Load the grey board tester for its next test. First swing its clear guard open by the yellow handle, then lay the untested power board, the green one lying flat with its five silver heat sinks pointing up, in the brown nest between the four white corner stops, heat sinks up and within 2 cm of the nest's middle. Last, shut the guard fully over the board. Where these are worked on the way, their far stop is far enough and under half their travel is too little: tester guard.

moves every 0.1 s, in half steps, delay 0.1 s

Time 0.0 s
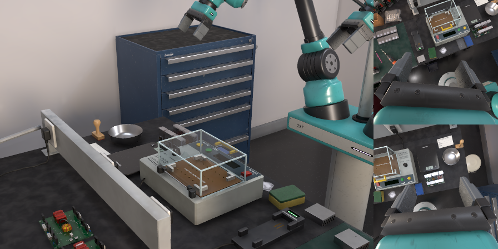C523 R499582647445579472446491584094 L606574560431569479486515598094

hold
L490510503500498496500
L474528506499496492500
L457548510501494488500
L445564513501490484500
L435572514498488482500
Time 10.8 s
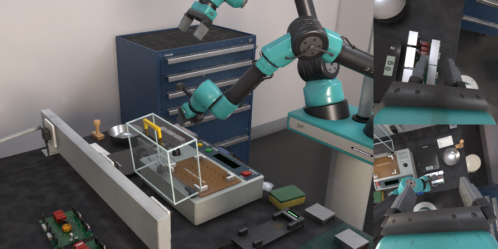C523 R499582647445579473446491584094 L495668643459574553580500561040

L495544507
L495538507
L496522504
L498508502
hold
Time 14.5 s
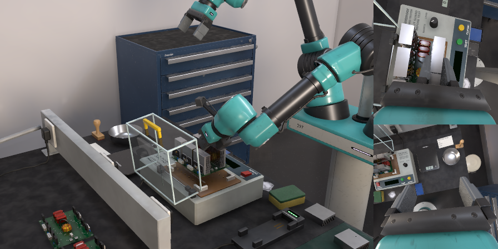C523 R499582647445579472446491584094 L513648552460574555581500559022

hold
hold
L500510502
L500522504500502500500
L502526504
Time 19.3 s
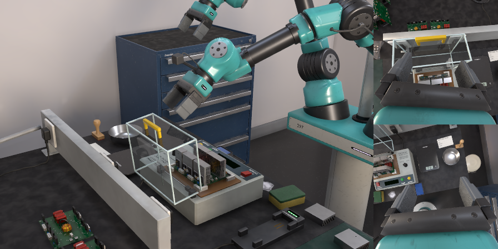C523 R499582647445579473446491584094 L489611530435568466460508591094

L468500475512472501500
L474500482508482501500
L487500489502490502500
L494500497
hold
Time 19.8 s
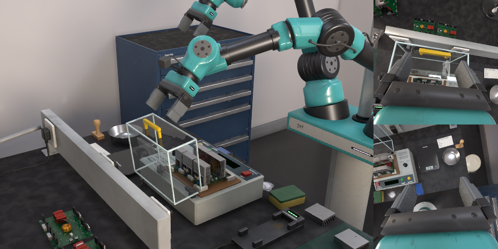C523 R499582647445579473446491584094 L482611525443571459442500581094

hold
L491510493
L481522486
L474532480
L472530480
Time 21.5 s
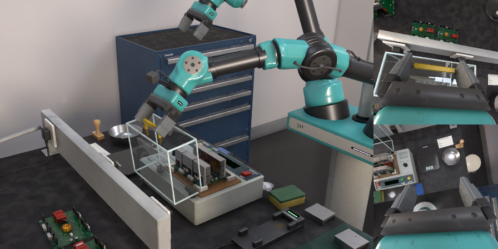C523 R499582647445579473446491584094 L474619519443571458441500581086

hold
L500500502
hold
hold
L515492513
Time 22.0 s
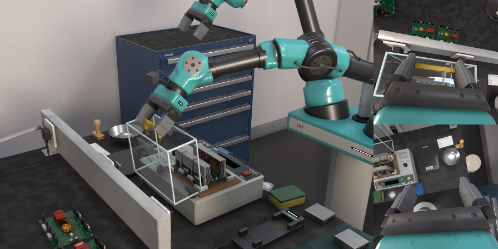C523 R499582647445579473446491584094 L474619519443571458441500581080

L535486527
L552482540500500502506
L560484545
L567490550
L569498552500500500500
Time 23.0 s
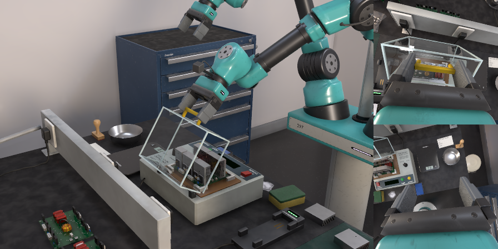C523 R499582647445579472446491584094 L504619541441568457441500581080

L560542545500500500500
L556548541
L552554540500500500500
L547562536500500500500
L543568532
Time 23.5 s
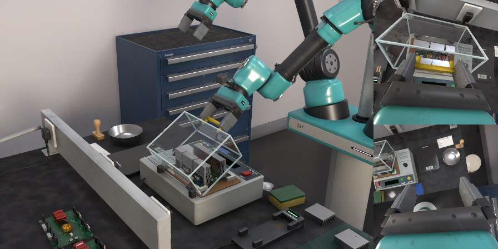C523 R499582647445579472446491584094 L520631552440567456441500581080

L537570527500500500500
L532572523
L524566518500500500500
L515552513
L509542507
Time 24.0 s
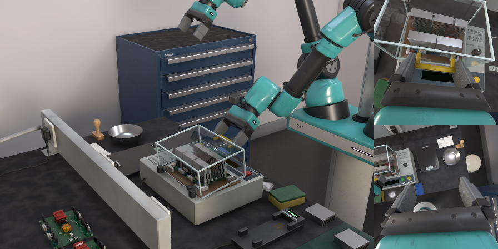C523 R499582647445579472446491584094 L528649558439566456442500581080

L507534505500500500500
L502522502
L500512502502500500514
hold
hold
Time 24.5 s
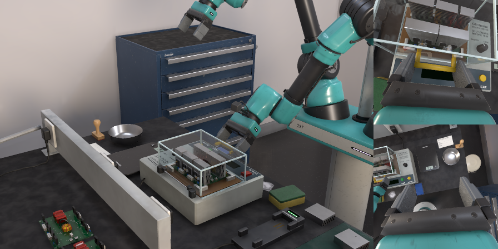C523 R499582647445579473446491584094 L530654560439566456442500581086

hold
R500500500
hold
hold
L515484511
L532466523
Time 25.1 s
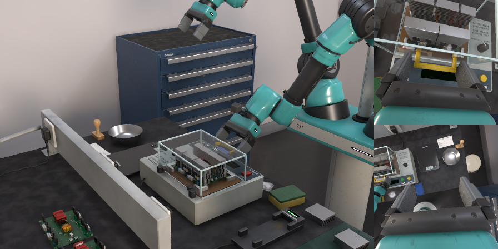C523 R499582647445579472446491584094 L530654559439566456442500581094

L549446536
L560436541
L562432545
L562436545
L549448536
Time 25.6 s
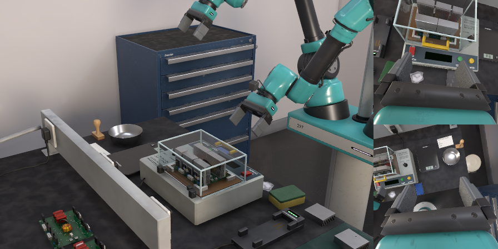C523 R499582647445579472446491584094 L545639570438565456442500581094

L534462525
L517480513
hold
L500500500
hold
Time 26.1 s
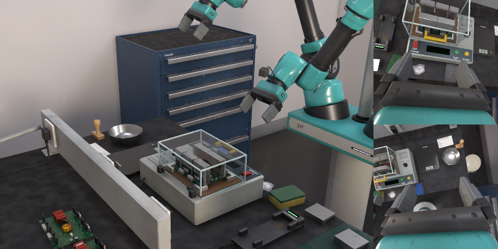C523 R499582647445579472446491584094 L551632575439566456442500581094

hold
hold
hold
hold
hold
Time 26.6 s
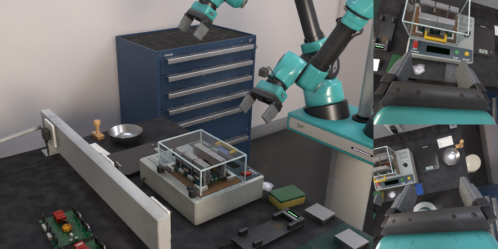C523 R499582647445579472446491584094 L551632575439566456442500581094

hold
hold
hold
hold
hold
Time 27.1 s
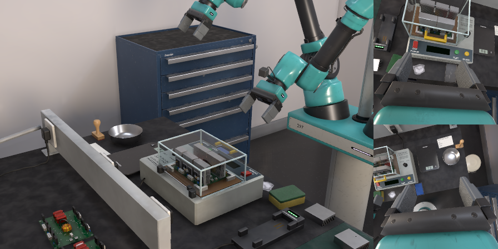C523 R499582647445579472446491584094 L551632575439566456442500581094

done
